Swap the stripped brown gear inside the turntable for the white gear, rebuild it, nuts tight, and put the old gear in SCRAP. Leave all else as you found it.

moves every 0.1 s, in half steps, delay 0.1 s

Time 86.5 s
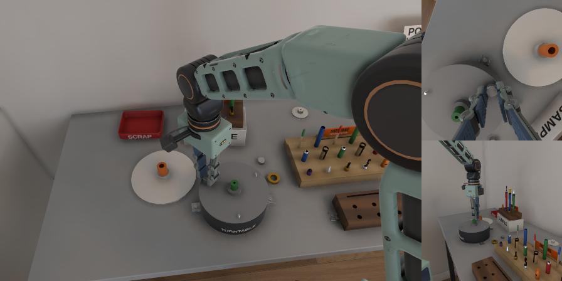C549 R495651352501600500420501560019e539538290

R498496499499384502500
R498498499499392502500
R498500499500436500500
hold
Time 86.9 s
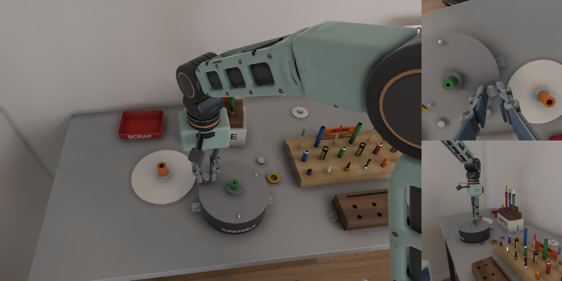C549 R495650352500600500402500482019e542538292

R500502500500496500500
hold
hold
R503480503500528500500
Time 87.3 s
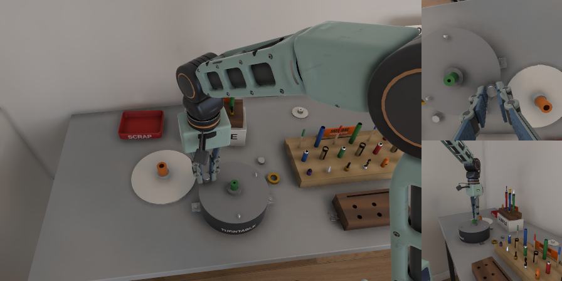C549 R495650352500600500402500480019e542538292

R508460506500558500500
R522460521500580500500
R536480535498594499500
R545494546497602500500
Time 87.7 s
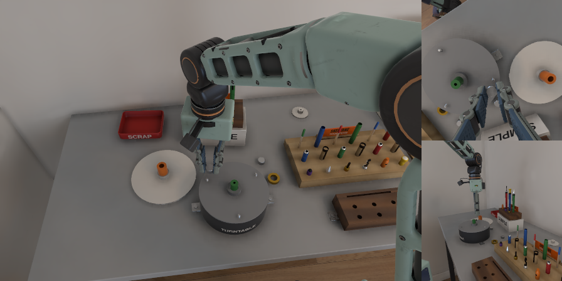C549 R499643356500600500407500536019e544537290

R548498548500604500500
R550500549501604498500e488506511
R550500549501602498500
R547504547500602500500
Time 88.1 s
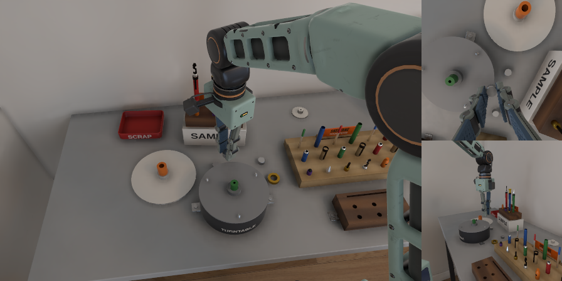C549 R509642366500600500451500587019e543538292

R547510547500604500500
R534530534500600500500
R522552521501602498500
R512564510501602498500
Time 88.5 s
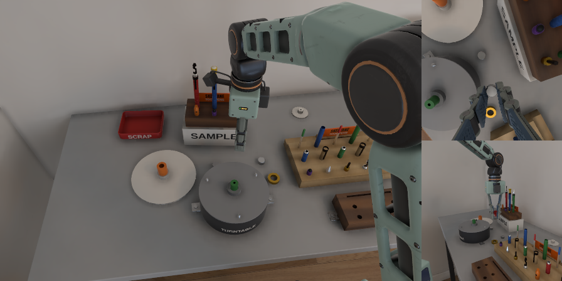C549 R518647374500600499527501596019e540540297

R506566505500602500500
R504568501502602501500
R500562500502592501500e459524512
R501546498500558500500
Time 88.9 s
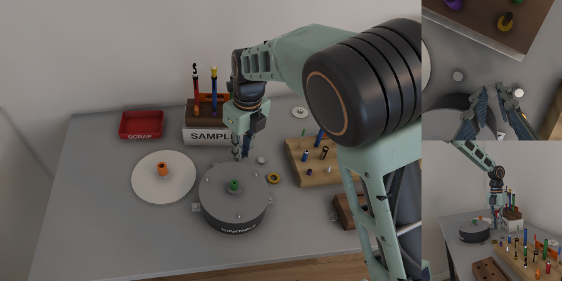C549 R519662375500600500585500552019e533545301

R500530500500528500517
R500514500500510500500
hold
hold
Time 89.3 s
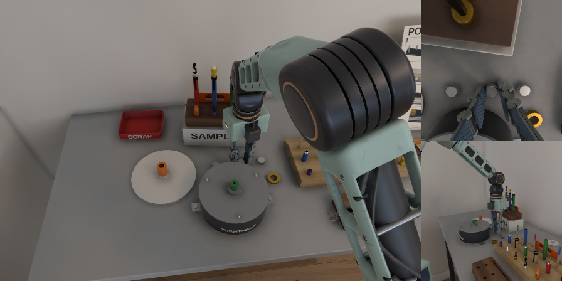C549 R519667375500600500594500533030e528548303

hold
hold
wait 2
R500478500500496500500
R500454500500492500500
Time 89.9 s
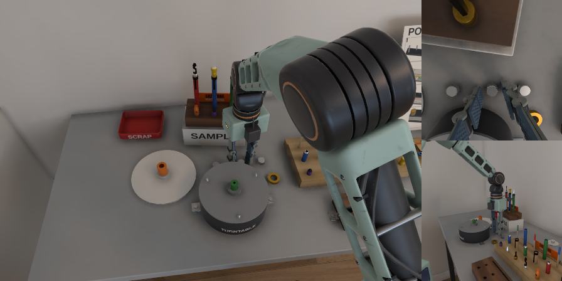C549 R519667375500600500594500534036e528548303

R500428500500488500500
R498416499500484500500
R498412496500482500500
R497424485500482500505
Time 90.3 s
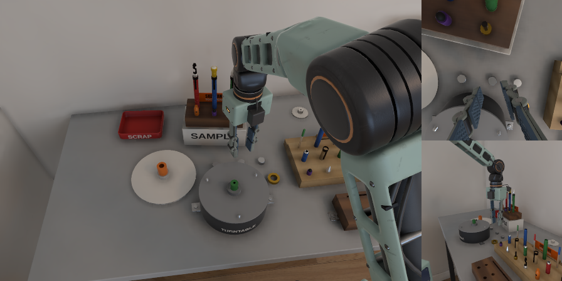C549 R518648374500600500589500545036e534542296

R489446457498482499500
R482462428498478499509
R478478414500476500500
R479486410500476500503
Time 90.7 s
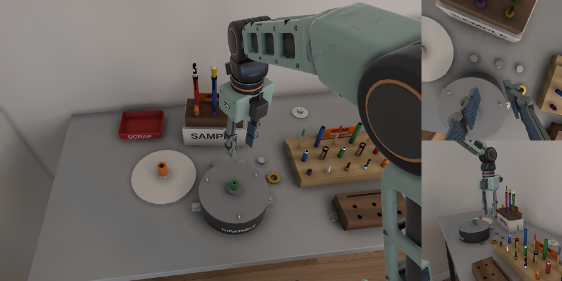C549 R516640364500600500582500557046e539537288

R479496412498476499500
R481506426498480499500
R489520451497484500500
R495528478499486502500
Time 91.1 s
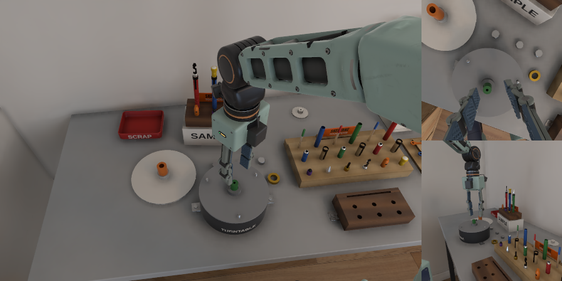C549 R512640346500600501572499569049e548532277

R498522493
hold
hold
hold
R500516500
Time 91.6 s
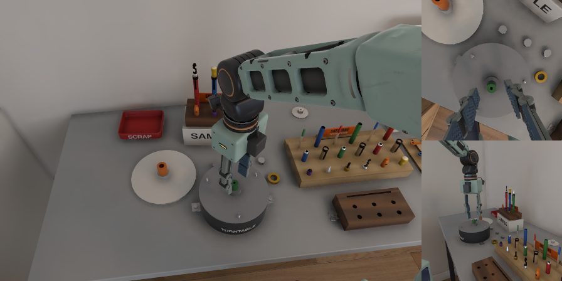C549 R511643345500600500569500573049e548532276

R500534500
R499538502
R500532500
R500518500
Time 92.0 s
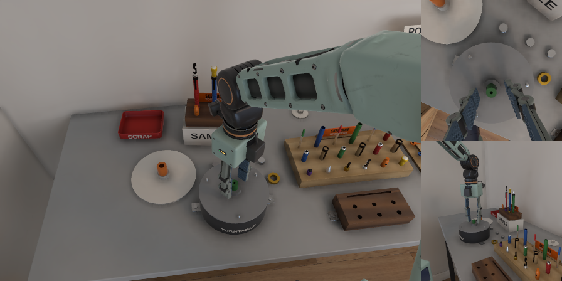C549 R511649345500600500569500573049e546533278

R500506500
hold
R500500500500500500477
hold
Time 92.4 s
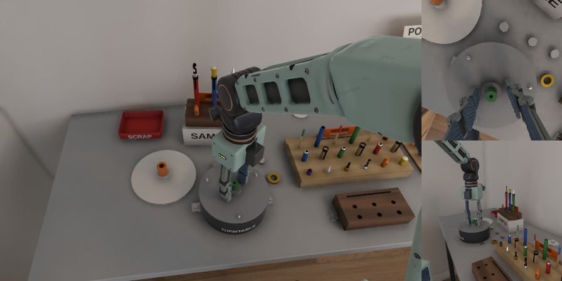C549 R511651345500600500569500573049e545533279

hold
hold
hold
hold
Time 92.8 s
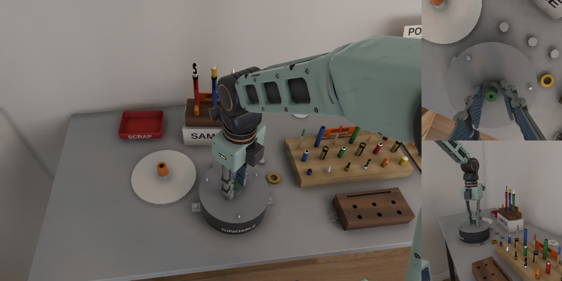C549 R511651345500600500569500573033e545534279

hold
R500500500500500500490
hold
hold
hold
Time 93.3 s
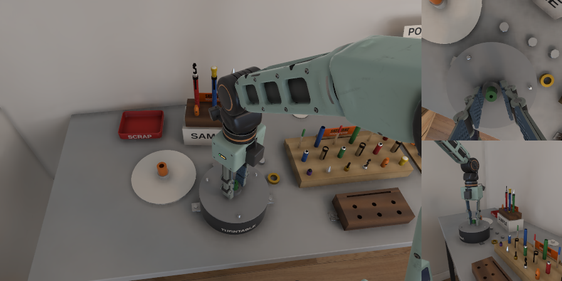C549 R511651345500600500569500573033e545534279

hold
R500476500
R498450499
R494434498
R485438496
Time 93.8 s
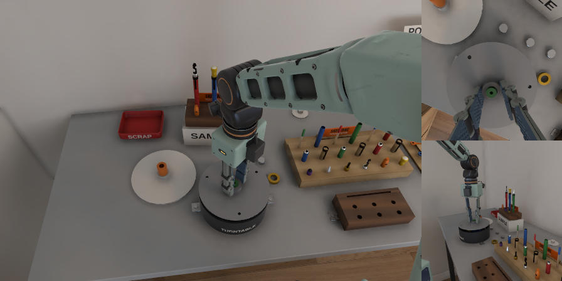C549 R511644345499600500569500573033e549532276

R462458486
R435482477
R415498471
R406502469
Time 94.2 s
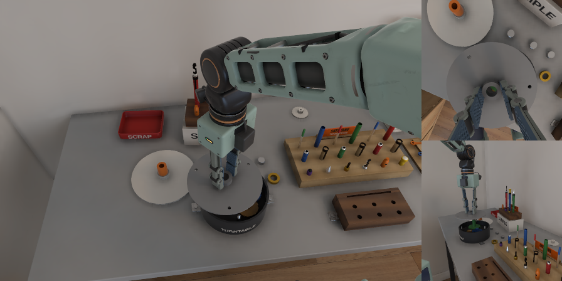C549 R503637342500600500569500573033e548532275

R400506466
R403514466
R405526467
R408536467e436524504
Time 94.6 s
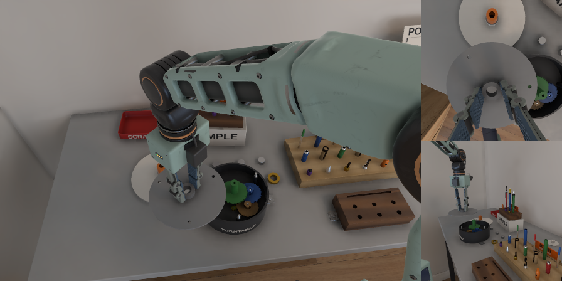C549 R479639334500600500569499573033e535536277

R413546469
R418556471
R421564473
R431566476
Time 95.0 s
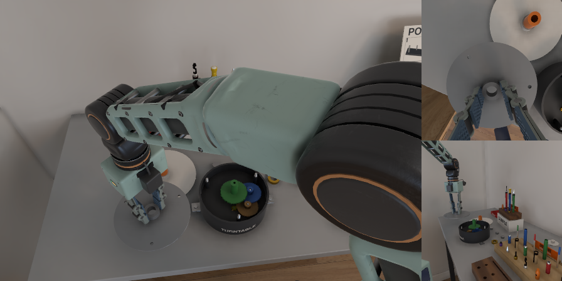C549 R462648328501600500569499573033e524541278

R447566482499500502500
R469560490
R488544495
R498528499500500503517
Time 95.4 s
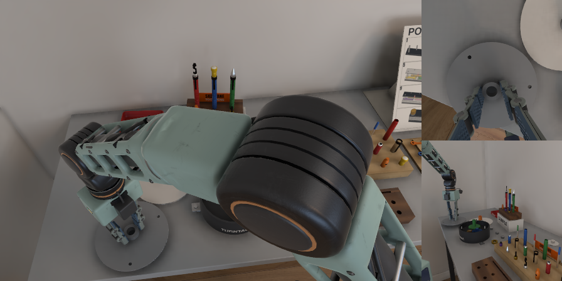C549 R451663324501600500569500573033e512549280

R500512500
R502504501500500500500
R500500500
hold
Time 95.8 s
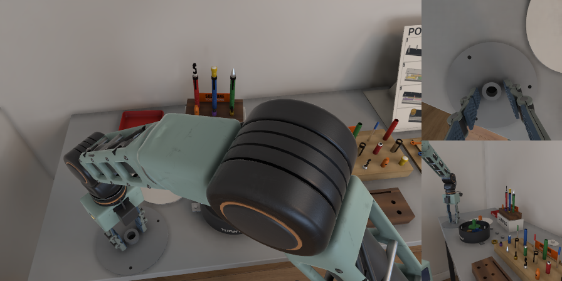C549 R450667324500600500569500573050e510550281

hold
R502476501
R506454502
R529446509500500500497
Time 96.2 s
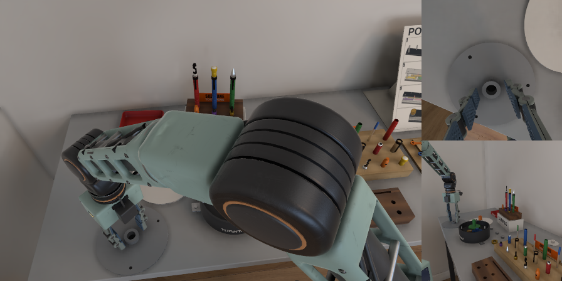C549 R450663324500600500569500573050e511549280

R553448518500500500496
R572452526
R585454529500500500497
R588456529
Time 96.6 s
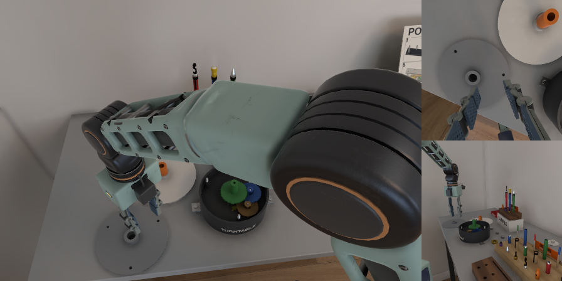C549 R465651329499600500569501573043e525540279

R588456532500500497500
R590460533
R591464532500500497496
R592470530
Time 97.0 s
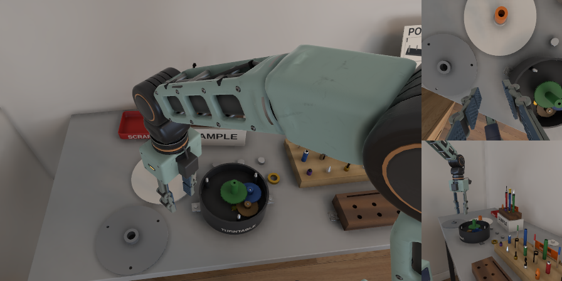C549 R485642336499600500569500573039e539535277

R592476533
R591486532
R588496532
R567508522
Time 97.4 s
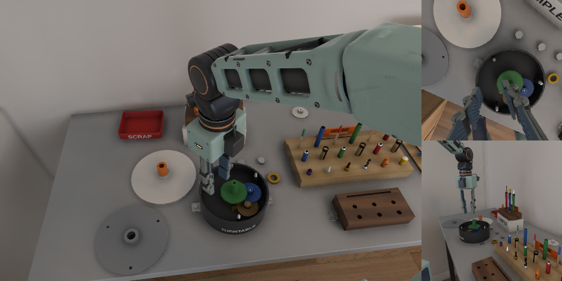C549 R503639342499600500569500573039e547533276

R544518516501500498497
R520514507
hold
R500500500
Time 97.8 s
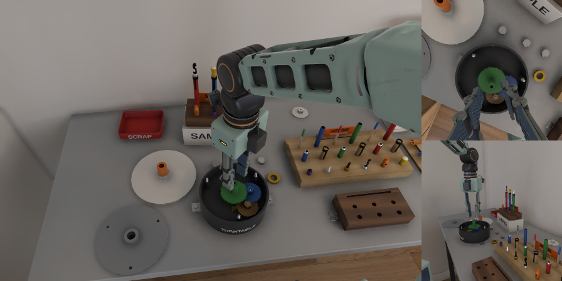C549 R511641345500600500569500573036e550532276

hold
hold
hold
R500516500
R500532500
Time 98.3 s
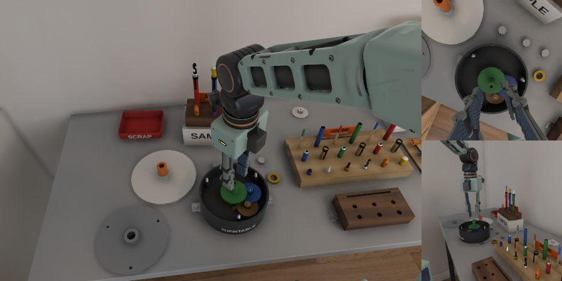C549 R511641345500600500569500573036e550532276

R500538500
R500532500
R500518500
hold
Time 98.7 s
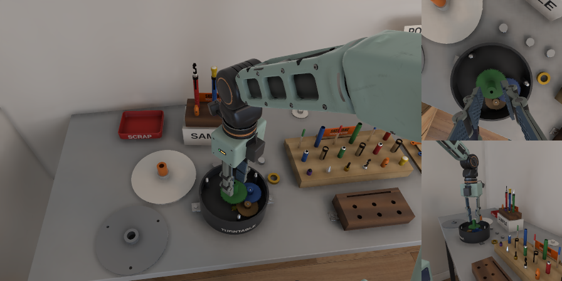C549 R511648345500600500569500573036e546533278

R500500500
R500500500500500500472
hold
hold
hold
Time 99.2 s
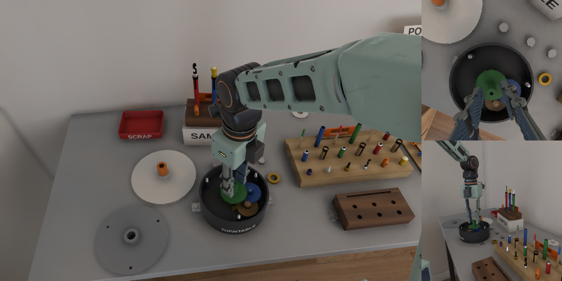C549 R511649345500600500569500573023e546533278

hold
hold
hold
hold
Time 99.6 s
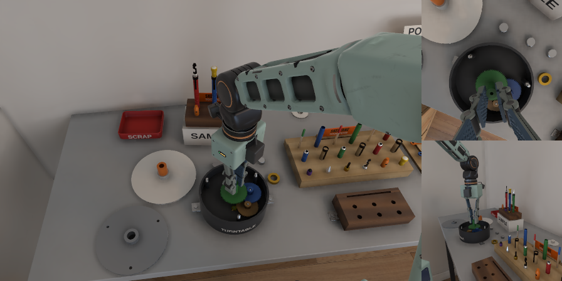C549 R511649345500600500569500573017e546533278

R500476500
R503454500
R514452499
R529462496
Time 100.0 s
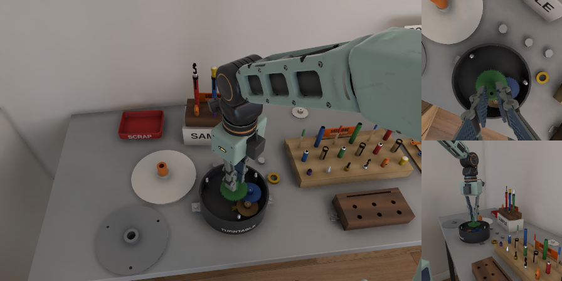C549 R512643345500600501569500573017e550532276

R557476491
R582492485
R594500484
R595504486
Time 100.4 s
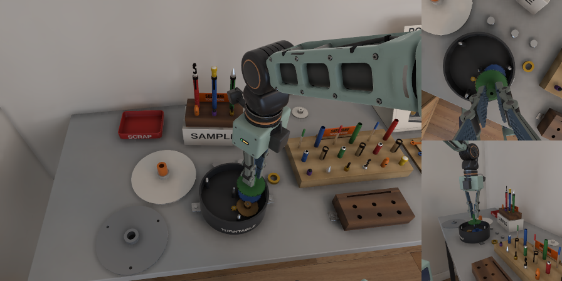C549 R526639342499600501569500573017e561530269

R592520486
R587538486
R573560488
R555576491
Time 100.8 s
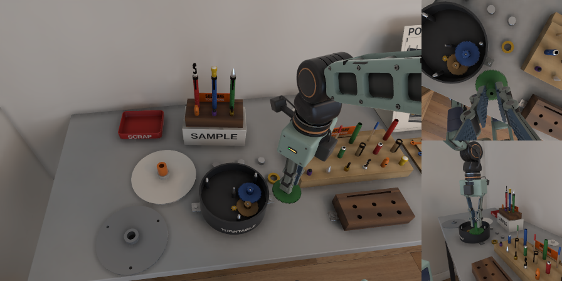C549 R543643339499600500569500573017e566530266

R536578494
R518562497
R508544499
R503526500500500500519
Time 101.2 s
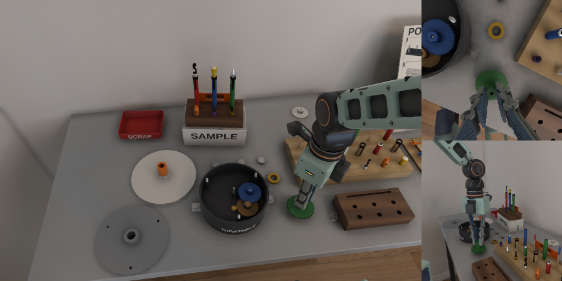C549 R552660338500600500569500573017e559531274

R500512500
hold
hold
hold
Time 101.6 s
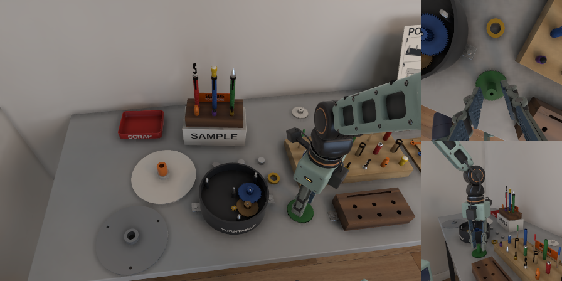C549 R552663338500600500569500573036e558531275

hold
R500480500
R497458500
R487440503500504500500
R474434507500510500497
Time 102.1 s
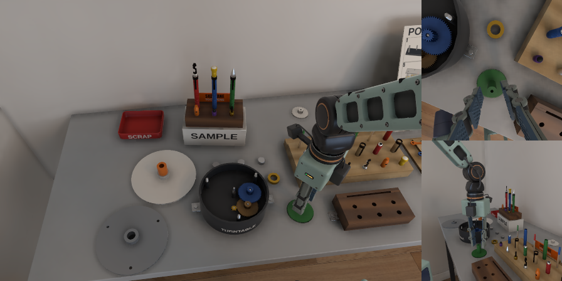C549 R552658338500600500569500573036e561530272

R450442513500520500500
R428454518500528500496
R415476520500530500500
R412492521499528502500
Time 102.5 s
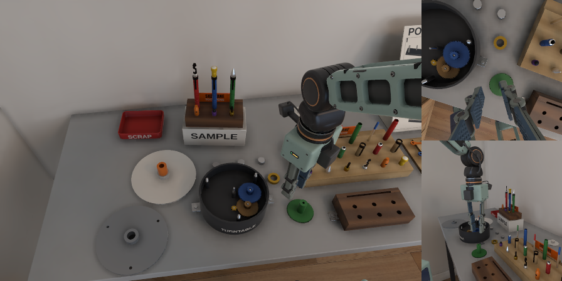C549 R539645341500600501580499560031e561530269

R418502520499526502500
R429506516499524502500
R454516511502520501500
R476524506502516501500
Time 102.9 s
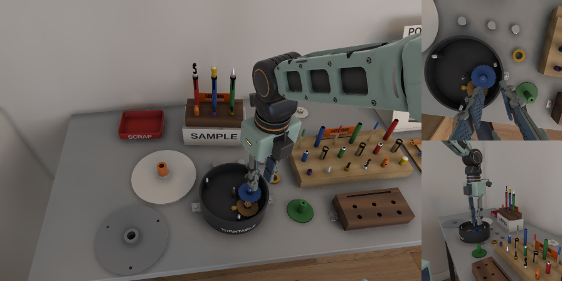C549 R523645345501600500590500544031e552532276

R492518501
hold
hold
hold
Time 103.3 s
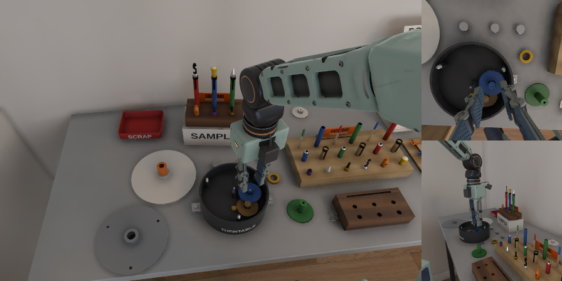C549 R521648345500600500592500539031e551532277

R502516501e485502503
R502532501
R500538500
R500532500
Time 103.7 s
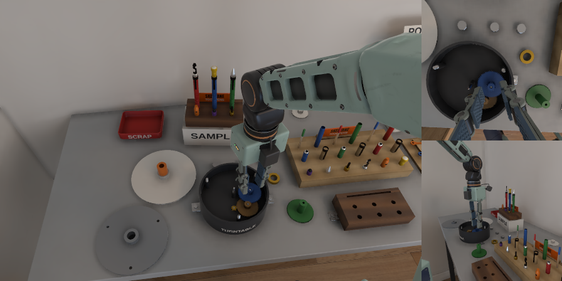C549 R521652345500600500592500539031e548533278

R500518500
R500506500
hold
R500500500500500500469
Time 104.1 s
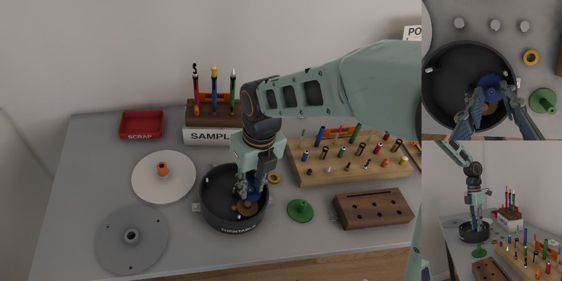C549 R521656345500600500592500539031e545533280

hold
hold
hold
hold
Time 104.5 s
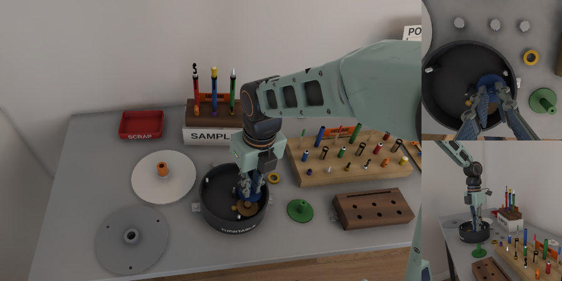C549 R521656345500600500592500539015e545533280

hold
hold
hold
R500478500
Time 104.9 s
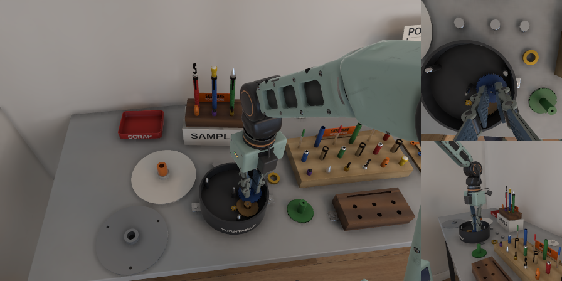C549 R521656345500600500592500539014e545533280

R498454499
R495442496
R488444493
R467462480
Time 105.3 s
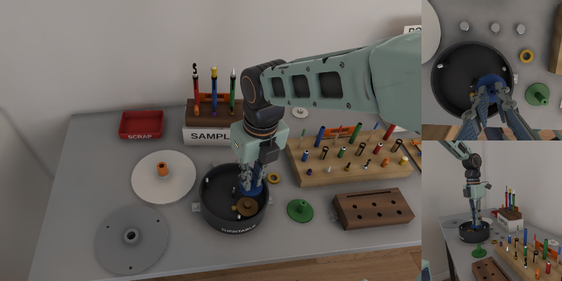C549 R520646345500600500592500539014e550532276

R446484468
R427496457
R419500448
R417502446
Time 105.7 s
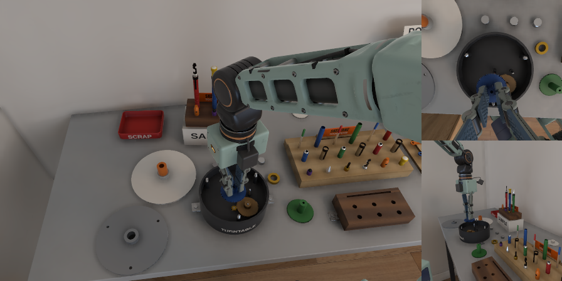C549 R508643337501600501592499539014e551531273

R417504446
R422520450
R429538457
R446564468
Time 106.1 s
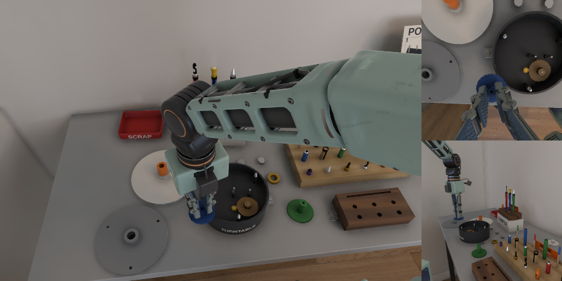C549 R490646326501600501592499539014e545532273

R464580478
R482578487
R492564494
R498540499
